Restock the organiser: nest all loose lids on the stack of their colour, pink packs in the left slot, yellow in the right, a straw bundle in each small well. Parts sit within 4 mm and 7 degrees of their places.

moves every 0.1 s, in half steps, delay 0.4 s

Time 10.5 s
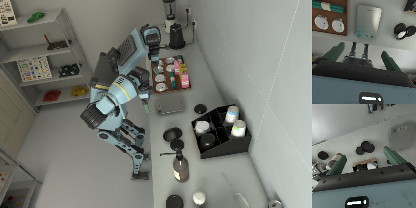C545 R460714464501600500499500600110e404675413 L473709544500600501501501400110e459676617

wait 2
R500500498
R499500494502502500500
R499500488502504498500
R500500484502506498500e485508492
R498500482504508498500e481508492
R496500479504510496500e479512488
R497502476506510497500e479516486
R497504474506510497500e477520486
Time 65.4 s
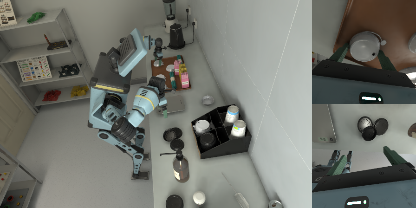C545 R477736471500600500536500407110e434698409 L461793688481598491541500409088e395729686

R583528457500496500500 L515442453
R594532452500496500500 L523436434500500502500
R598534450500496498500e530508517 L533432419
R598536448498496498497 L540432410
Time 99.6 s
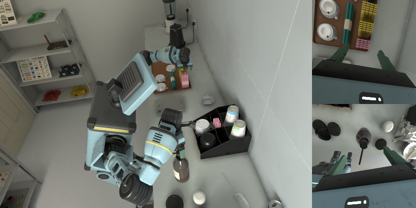C545 R496721392501600500542499409110e457692331 L520749588497591542600500506086e449713588

L502506500500500500497
L502514500
L502526500500502500497
L502534500
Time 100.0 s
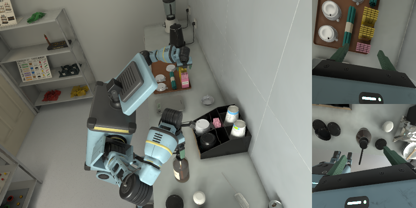C545 R496721392501600500542499409110e457692331 L520749591496590542600500508086e448714589

L502538502500502498497
L500538502
L500532502500500500497
L500524500
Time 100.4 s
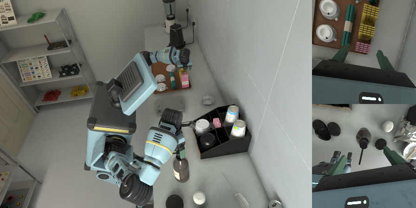C545 R496721392501600500542499409110e457692331 L520753591496590543600500508080e448715589

L500514500500500500497
L500508500
L500504500498500500497
hold
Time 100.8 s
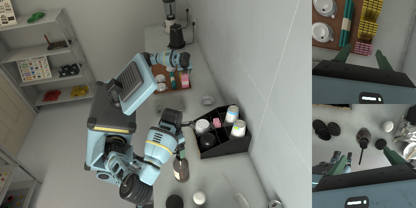C545 R496721392501600500542499409110e457692331 L520760591497590543600500507074e448718590

L500500500500500500497
hold
L500500498500500500497
hold
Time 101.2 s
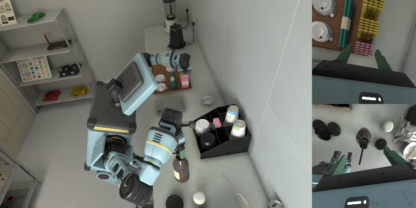C545 R496721392501600500542499409110e457692331 L520762591497591542600500507068e448719590

L500500500500500500497
hold
L500500500500500500497
hold
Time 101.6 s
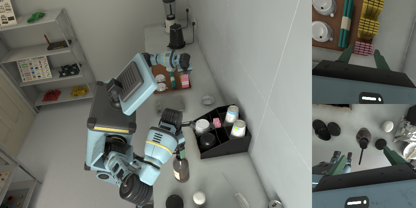C545 R496721392501600500542499409110e457692331 L520762591497591542600500507062e448719590

L500500500500500500497
hold
L500500500500500500497
hold
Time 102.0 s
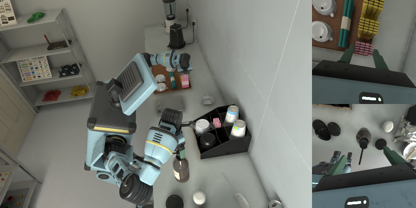C545 R496721392501600500542499409110e457692331 L520762591497591542600500507056e448719590

hold
L500500500500500500496
L500500500500500500508
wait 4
L500492500e502492498
L502482496500502500500e500488498
L506470483498508500500e507486495
L512464465498514502500e513482489
L521456438496522502500
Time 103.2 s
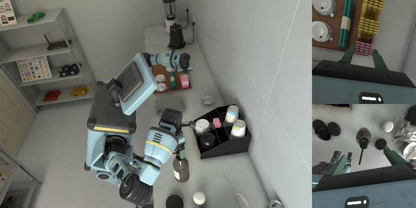C545 R496721392501600500542499409110e457692331 L520762591497591542600500507053e448719590

L527456414494532503500
L531456399492538503500
L534458391492542503500e540472466
L534460387494542501500
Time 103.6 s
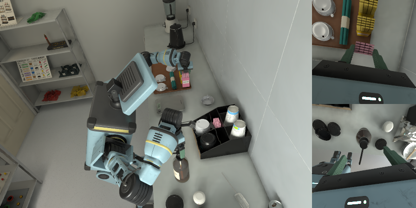C545 R496721392501600500542499409110e457691331 L522755585500591541600500500053e449716589

L536460385494544501500
L536460387494544501500
L536460389496544500500
L536460387498544498500e538474444
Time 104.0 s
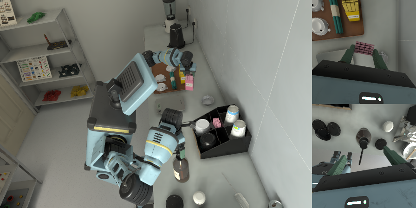C545 R496721392501600499542499409110e457692331 L529746563509593534595502470053e456711582

L536460385498544498500e537468438
L536460385498544496500
L536458385499544494500
L534462387502544496500
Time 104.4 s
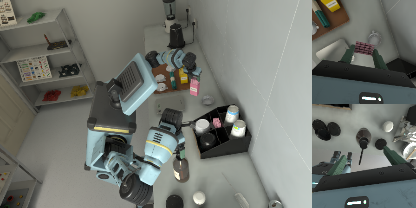C545 R496721392501600499542499409110e457692331 L536737538519595526580501441053e466707572

L536460389503542494500
L536466387503544492500e525480420
L534474387503544492500e521484420
L531482399505538492500e516488423
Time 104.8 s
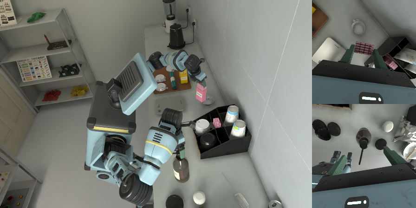C545 R496721392501600499542499409110e457691331 L544729513528594518556499417053e474701557

L527490412505534492500e511494435
L521498436503524494500
L512504461500514496500
L506502483500508496500
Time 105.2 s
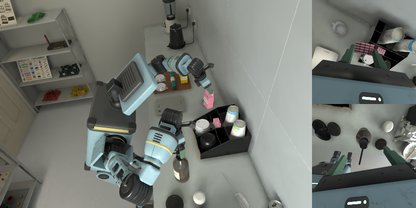C545 R496721392501600499542499409110e457691331 L551722488537592509527499404053e480697539

hold
L500500502500500500500
hold
hold
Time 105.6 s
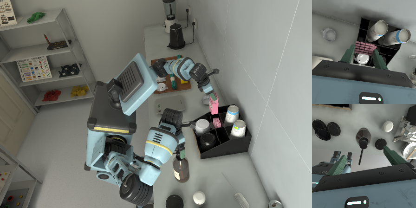C545 R496721392501600500542499409110e458692331 L555722476542591505511500401053e482697528

L500504500
L500512500
L500522500
L502526500
L504530502
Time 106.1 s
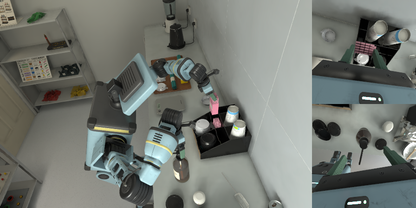C545 R496721392501600500542499409110e458692331 L555722476542591505510500401053e482697528

L504532502500498502500
L504530502
L502530502500500500500
L500532502
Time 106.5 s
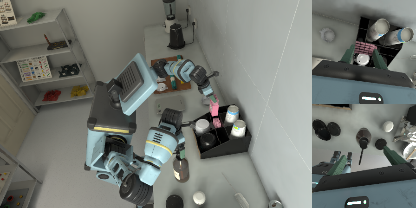C545 R496721392501600500542499409110e458692331 L555726476542591505511500401053e483699529

L500534502
L500534502e501508510
L498530502e501506508
L498520500
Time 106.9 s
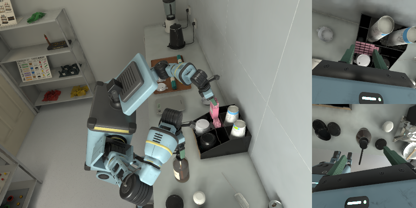C545 R496721392501600500542499409110e458692331 L556733477541591505511500401053e484703531

L498516500
hold
L500502500
hold
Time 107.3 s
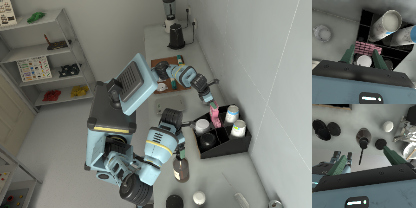C545 R496721392501600500542499409110e457691331 L556740477542591505511500401053e484705533

hold
L500506500
L500518500
L500534500
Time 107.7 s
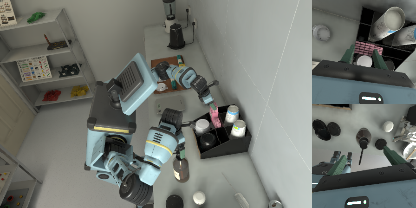C545 R496721392501600500542499409110e457691331 L556743477542591505511500401053e485707533

L500544498
L500550498
L500550500
L500542500
